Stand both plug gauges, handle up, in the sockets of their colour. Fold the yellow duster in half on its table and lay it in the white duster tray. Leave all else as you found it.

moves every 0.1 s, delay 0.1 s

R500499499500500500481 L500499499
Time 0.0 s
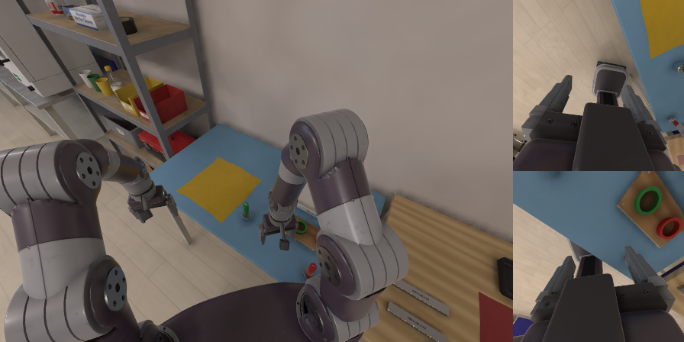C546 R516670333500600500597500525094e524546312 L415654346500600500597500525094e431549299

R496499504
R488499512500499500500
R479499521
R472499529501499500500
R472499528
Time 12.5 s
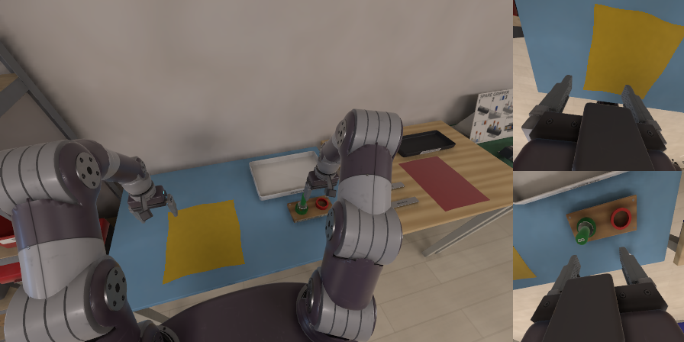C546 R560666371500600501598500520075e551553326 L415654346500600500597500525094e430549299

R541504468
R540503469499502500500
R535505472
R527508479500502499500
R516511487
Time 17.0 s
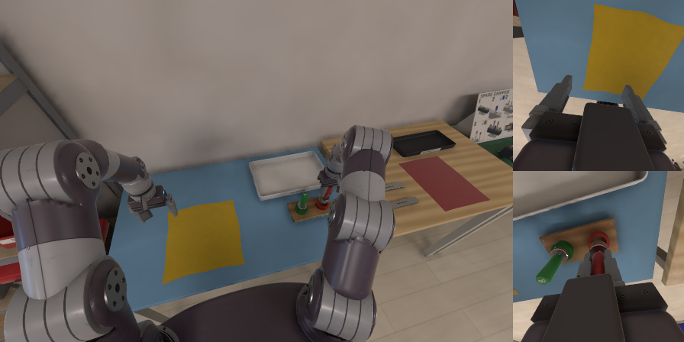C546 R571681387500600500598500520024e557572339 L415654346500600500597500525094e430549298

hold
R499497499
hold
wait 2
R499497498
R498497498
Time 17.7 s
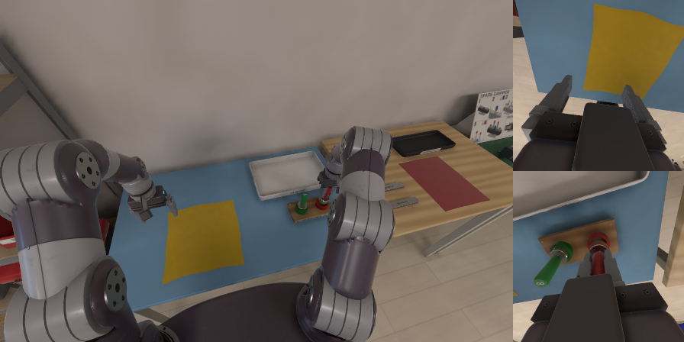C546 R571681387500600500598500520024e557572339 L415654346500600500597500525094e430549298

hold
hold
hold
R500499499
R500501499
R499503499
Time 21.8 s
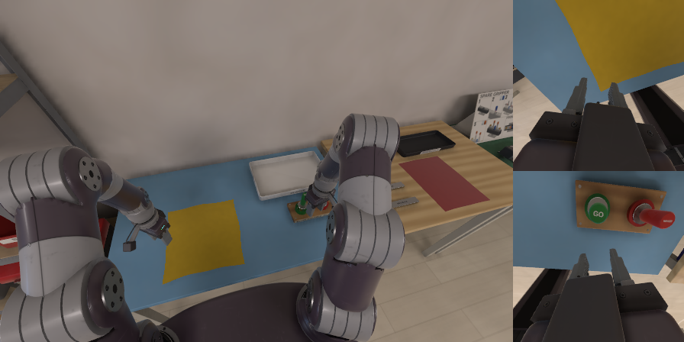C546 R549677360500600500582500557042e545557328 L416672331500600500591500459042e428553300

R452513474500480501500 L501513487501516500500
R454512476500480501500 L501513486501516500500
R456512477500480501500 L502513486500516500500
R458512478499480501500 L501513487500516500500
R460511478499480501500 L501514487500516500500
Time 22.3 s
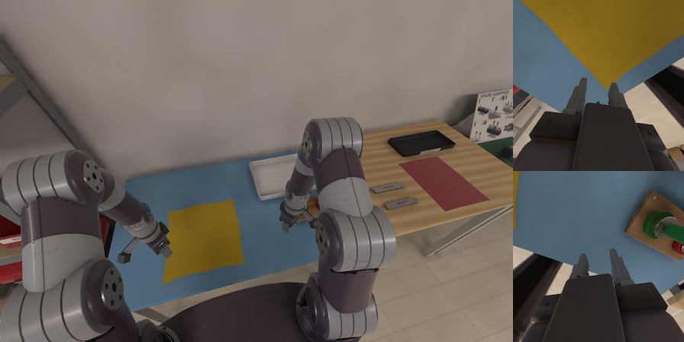C546 R528683349501600500560499580042e532558327 L417678325500600500577500437042e426556302

R461510479500480501500 L501514486500515500500
R462510480500480501500 L502514486500516500500
R462510480500480500500 L502513486500516500500
R462510480500480500500 L501514486500516500500
R463510480500480501500 L501514486500516500500
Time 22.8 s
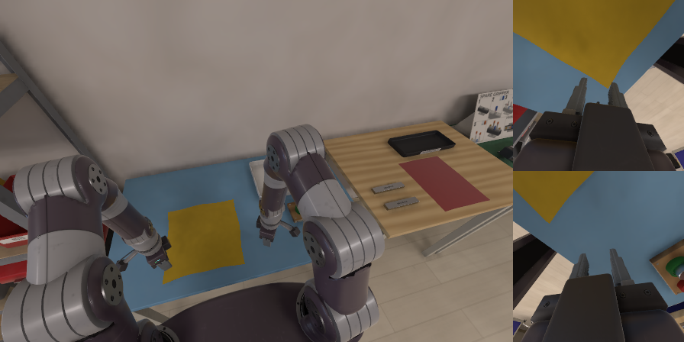C546 R506689338501600500524500597042e513562324 L417687318500600500553499415042e424562304

R463511480499479501500 L501514486500516500500
R463511479499480501500 L502513486500515500500
R463510479500480501500 L502514488501513500500
R464510480500481501500 L502514490501512500500
R469513484500484500500 L501515492500510500500
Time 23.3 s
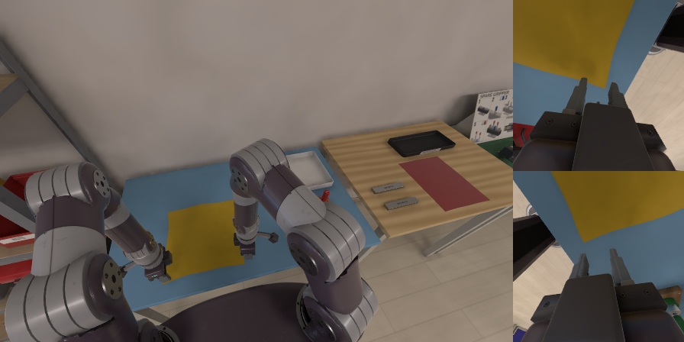C546 R487694328501600500488500599042e497567318 L418695312500600500529500404042e421568307

R478517488500489500500 L501516493500507500500e496516508
R488519493500494501500 L501516496e495516510
R495518497 L501514499500501501500e496515510
R499511498 L501508499e498509506
R501504499 Le499503502
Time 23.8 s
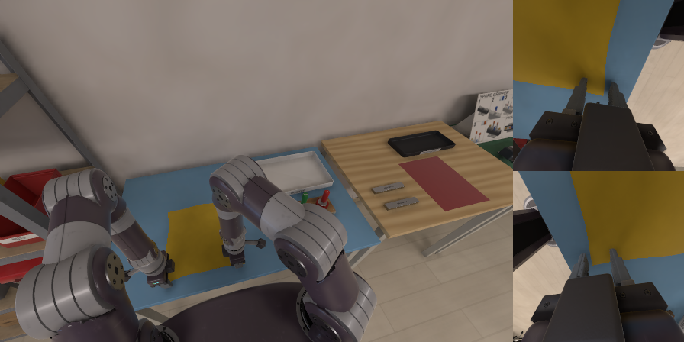C546 R481703325500600500478500598042e490575317 L418703310500600499523499403042e419576310

L501500499
hold
hold
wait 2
R502500499
hold
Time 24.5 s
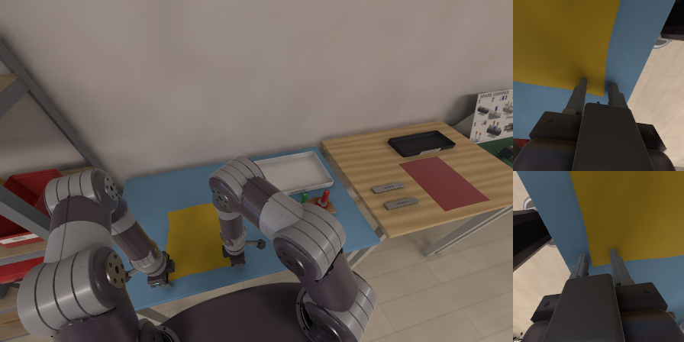C546 R481703325500600500478500598042e489575318 L418703310500600500523500403042e419576311

hold
hold
R501500498501500500500 L503501499501501500500
R501503495503501501500 L505503498504502500500
R501505494504501501500 L506504498504502500500
R502506496 L505505498
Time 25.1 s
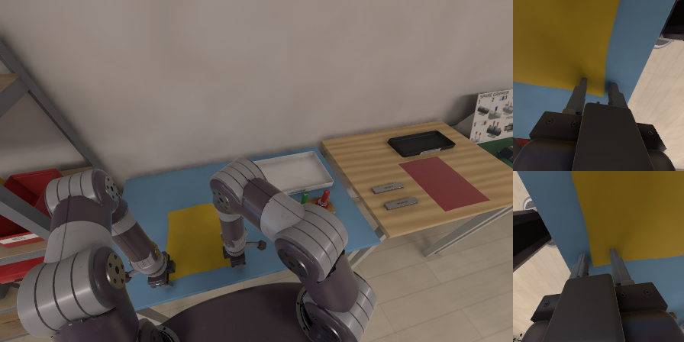C546 R482704324499600501479499598042e493578313 L419703310499600504521504402042e419576310

R503505499502500500500 L505504498
R502505499 L505503498
R502504500 L504502499
R502502502 L504502501
R502502503501500500492 L502501503501499499492
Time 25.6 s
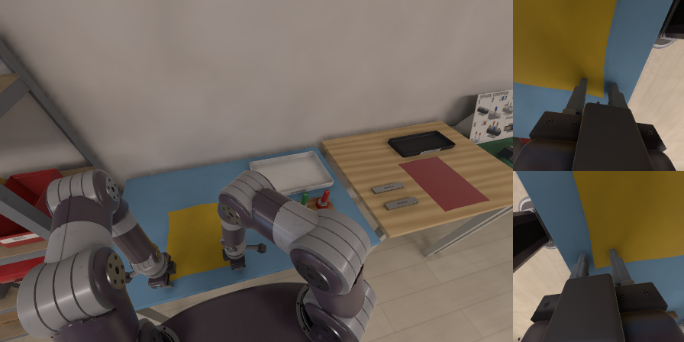C546 R481704324499600503479497598042e495578312 L419703310499600503520503402042e420576311

R501501505 L501501505
R501501507500500500490 L501501505500500500491
R500501508 L501501506
R500501507501500500490 L500501505501500500490
R500501507501500500490 L500501506501500500490
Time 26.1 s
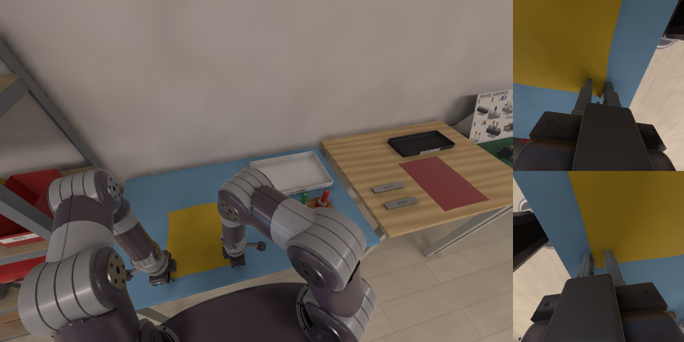C546 R481704326499600503479497598025e494578313 L419703312499600503520503402025e420576311

R501501505500500500492 L499501505500500500494
hold
R502502501500500500495 L498501502501500500495
R503502501 L497501500
hold
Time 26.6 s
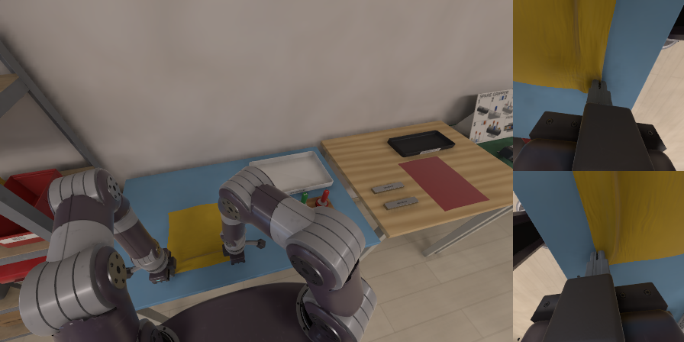C546 R481704328499600504479496598002e494578314 L418703314499600504520504402003e419576311

R503502500
hold
hold
hold
hold
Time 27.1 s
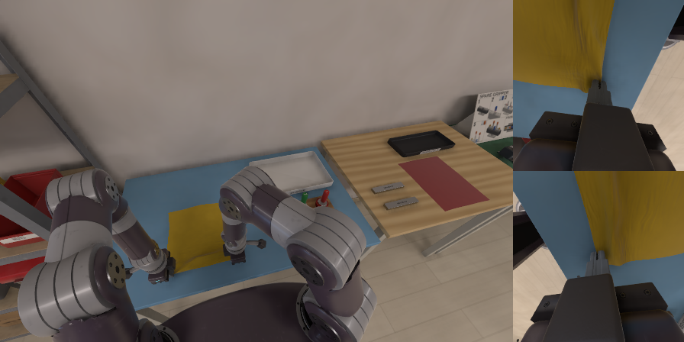C546 R481704328499600504479496598002e495578314 L418703314500600505520505402003e419576311

hold
hold
hold
hold
hold
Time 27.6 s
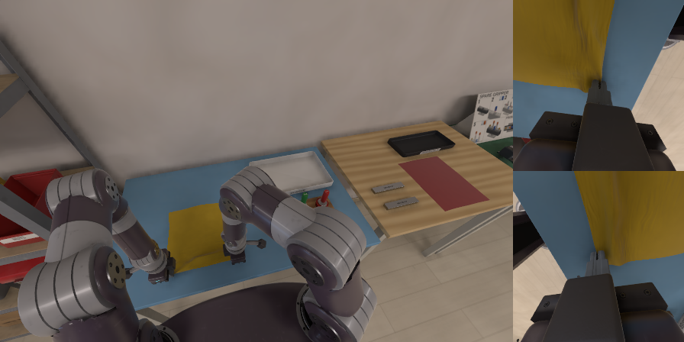C546 R481704328499600504479496598002e495578314 L418703314500600505520505402003e419576311

hold
hold
hold
hold
hold
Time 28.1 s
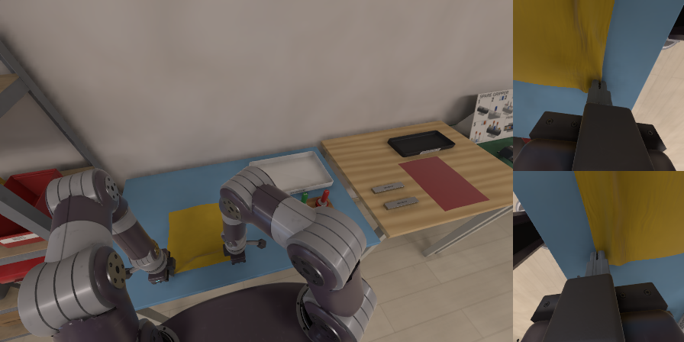C546 R481704328499600504479496598002e495578314 L418703314500600505520505402003e419576311

hold
hold
hold
hold
hold
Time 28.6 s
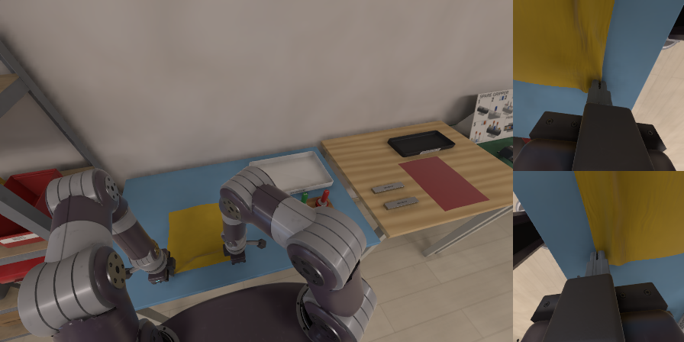C546 R481704328499600504479496598002e495578314 L418703314500600505520505402003e419576311

hold
hold
hold
hold
hold
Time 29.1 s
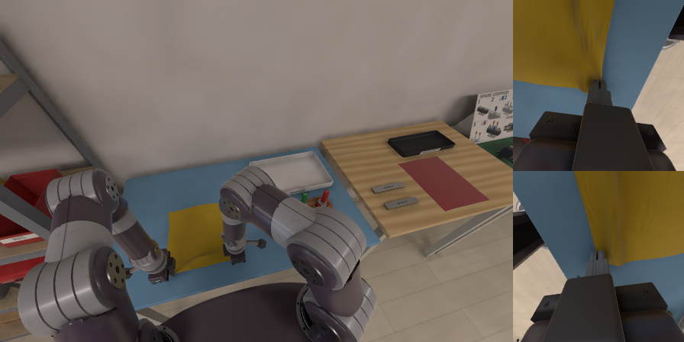C546 R481704328499600504479496598002e495578314 L418703314500600505520505402003e419576311

hold
hold
hold
hold
hold
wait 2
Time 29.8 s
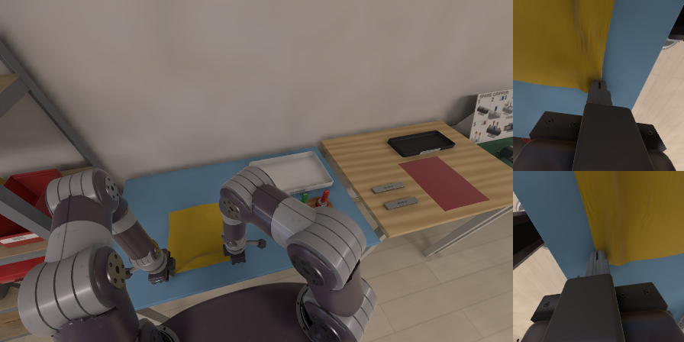C546 R481704328499600504479496598002e495578314 L418703314500600505520505402003e419576311

hold
hold
hold
hold
hold
hold
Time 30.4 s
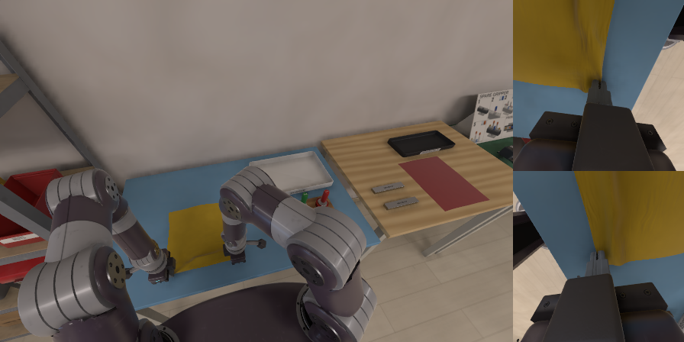C546 R481704328499600504479496598002e495578314 L418703314500600505520505402003e419576311

hold
hold
hold
hold
hold
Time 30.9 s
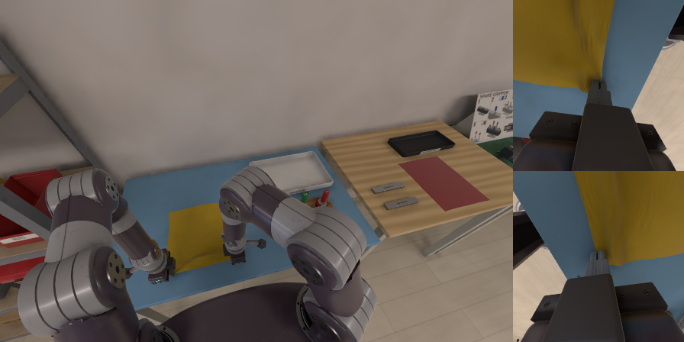C546 R481704328499600504479496598002e495578314 L418703314500600505520505402003e419576311

hold
hold
hold
hold
hold
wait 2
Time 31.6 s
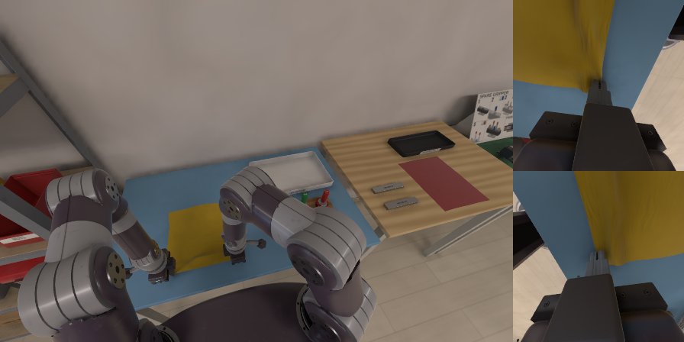C546 R481704328499600504479496598002e495578314 L418703314500600505520505402003e419576311

hold
hold
hold
hold
hold
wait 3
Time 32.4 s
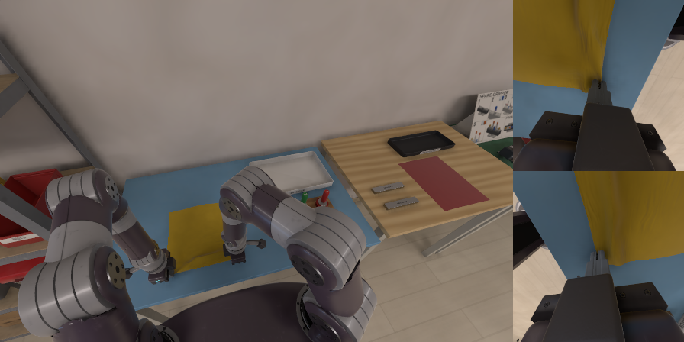C546 R481704328499600504479496598002e495578314 L418703314500600505520505402003e419576311

hold
hold
hold
hold
hold
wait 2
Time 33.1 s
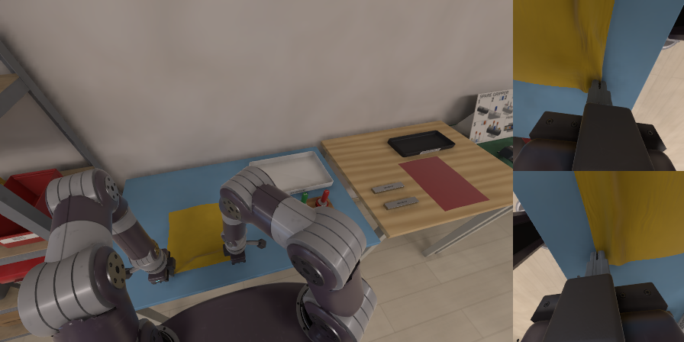C546 R481704328499600504479496598002e495578314 L418703314500600505520505402003e419576311

hold
hold
hold
hold
hold
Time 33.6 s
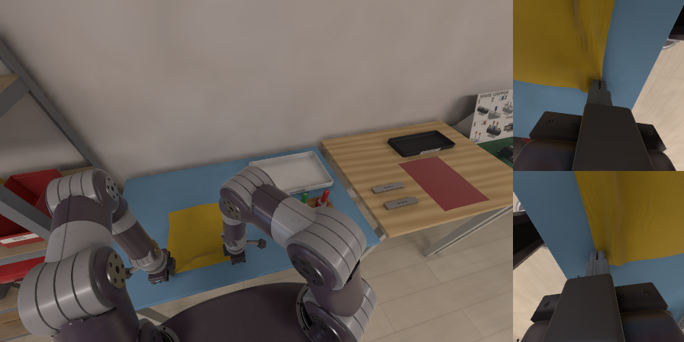C546 R481704328499600504479496598002e495578314 L418703314500600505520505402003e419576311

hold
R502500501 L499500501499500500500
R501492507499500500500 L497493508
R499482514497500500500 L495484517498500501500
R498470524497501499500 L493474526
R497464532 L492467535498499500500
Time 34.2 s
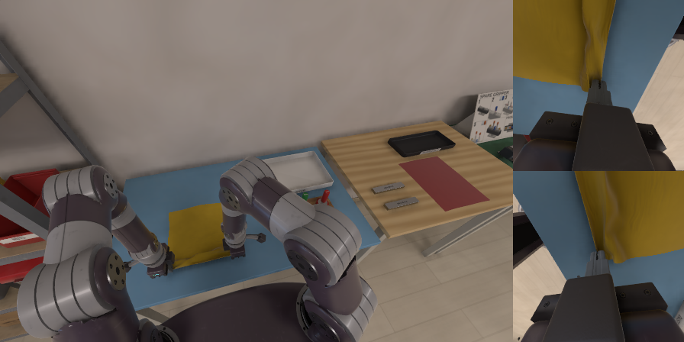C546 R480699332499600502479498598002e495575317 L417699318499600502520502402003e420573310

R496467540 L490470543
R495475547 L489478549
R493488553502500499500 L488490553502500501500
R491499555503500500500 L488501554503500502500
R492510551504500501500 L488510550504500502500
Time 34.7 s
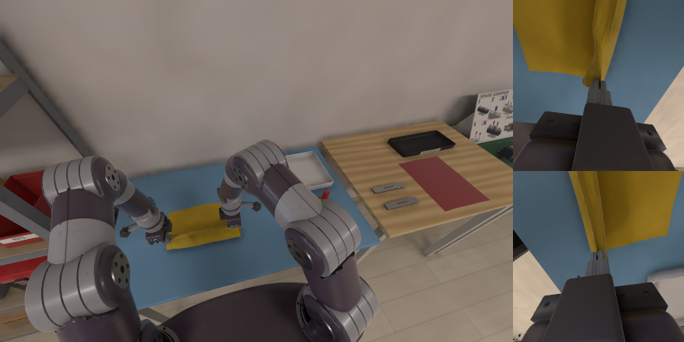C546 R475688358498600502479498598002e500571326 L411689345499600503521503402003e423570313

R493516545504500502500 L489516544504500502500
R495522539504500501500 L491521539504500502500
R495524537504500501500 L492523536504500502500
R496520533 L493519531503500502500
R497514528503500500500 L493512527
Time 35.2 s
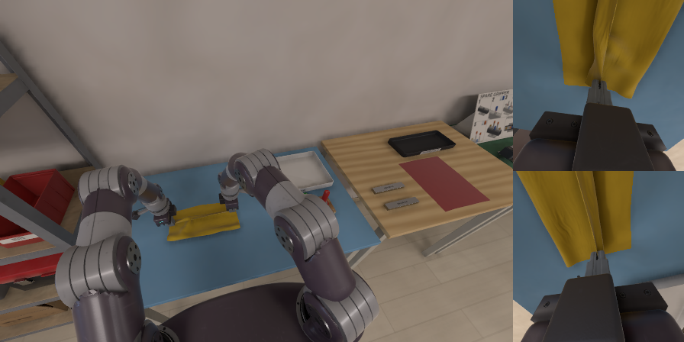C546 R471698379495600507479493598002e499588336 L407700365498600508521508403003e422586321

R498509523 L494507523502500501500
R499506519501500499528 L495505519501500501528
R500503512 L496502512
R500501504501500500500
hold
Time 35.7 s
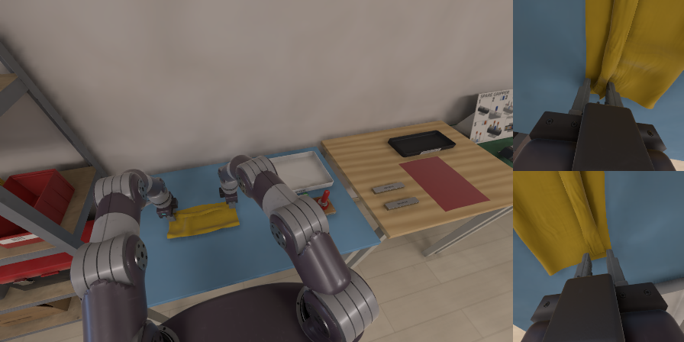C546 R469701387495600508479491597030e499595339 L404702374497600508521509403031e421593324

R500499500500500500506 L500500500501500500506
R499494508 L499496507
R498488515500500500506 L498490514500500500506
R498481513 L498482514
R500477504 L500477505
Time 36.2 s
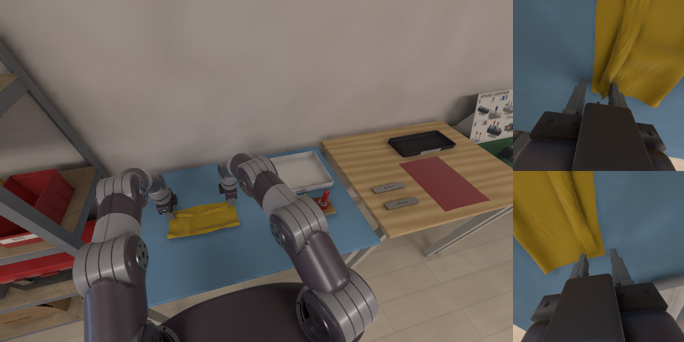C547 R469697392496600508479491597042e499595340 L403698378497600508521509403042e422594324

R502478485499501499500 L505477486499500500500
R504484466498501498500 L510482467497500499500
R506492454497500498500 L513491456497500499500
R507500449496500498500 L515499450496500499500
R506504449495500498500 L515503451495500499500
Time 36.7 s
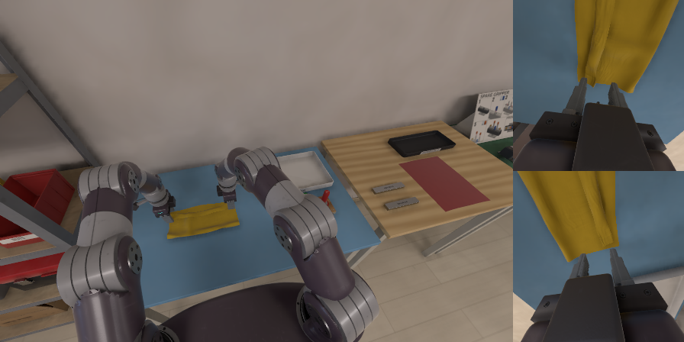C546 R470691378498600505479494598042e499584335 L407691365498600506521506402042e423582321

R506506453496500498500 L514505454495500499500
R505510464497500499500 L511510465497500499500
R503515476498499499500 L507514477498500499500
R502517488 L503516488
R501516495 L502516495
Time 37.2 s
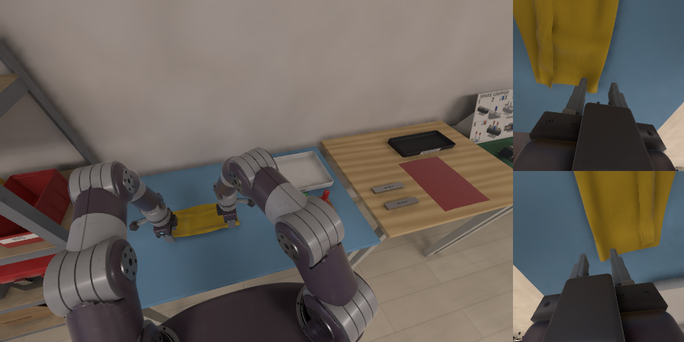C546 R472697360501600500479500598042e496580329 L413698348500600500521500402042e423578318

R500510498499500500500 L501509498
L501502499
L501499499500500500500
hold
hold
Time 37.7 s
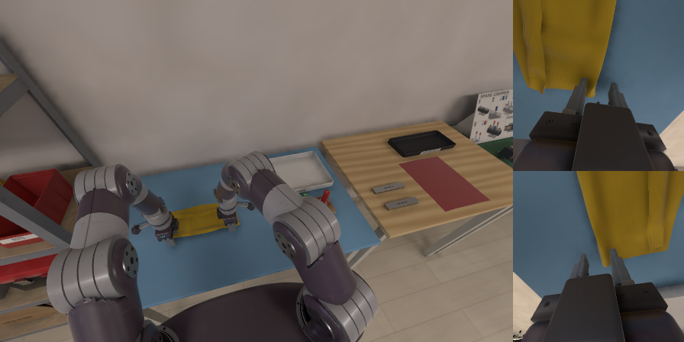C546 R472699360501600500479501598042e496582329 L413700347500600499521499402042e423580318

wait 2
R496498507502500501500 L503496509502500501500
R490496515504500501500 L506493520504501501500
R484494524506500502500 L509490532506501501500
R480493529507500502500 L511490537507500502500
R481495528507501502500 L510492535507500502500
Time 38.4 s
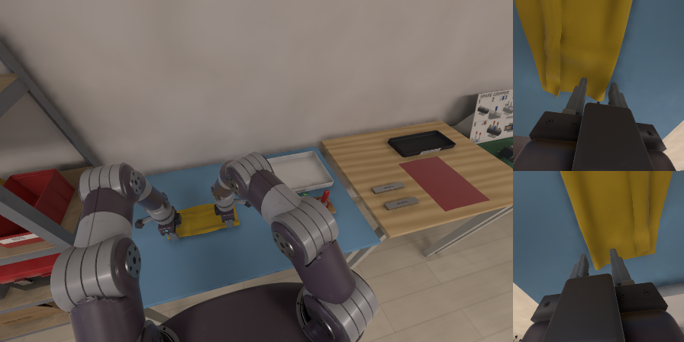C546 R467698367499600506479494598042e494585330 L415698357499600506521506402042e427580320

R484498525507501502500 L507496529507500501500
R488500521507500502500 L504500525507500501500
R491502517506500501500 L502503520506500501500
R493504514505500501500 L501503518505500501500
R494504512505500501500 L501503516504500500500
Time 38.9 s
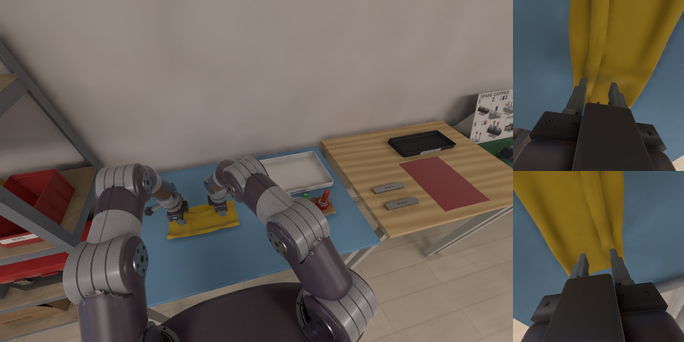C546 R460698379497599516480484597042e492590332 L418697371496599517520517404042e430584323

R497502507 L501502509
R499500502 L501500502501500500500
hold
hold
hold
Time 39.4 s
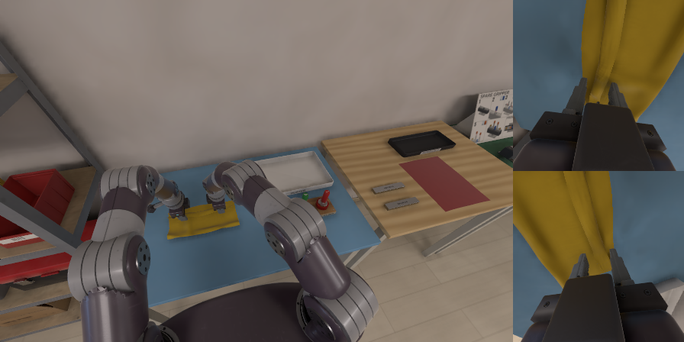C546 R458700381496598519480480596042e491592332 L418698375496598519520520404042e430586323

hold
L501499499
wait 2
R506499502497500500500 L494499498497500500500
R511499505493500499500 L486499496493500500500
R516500508489500498500 L477499496489500499500
R519500509487500497500 L471500495487500498500
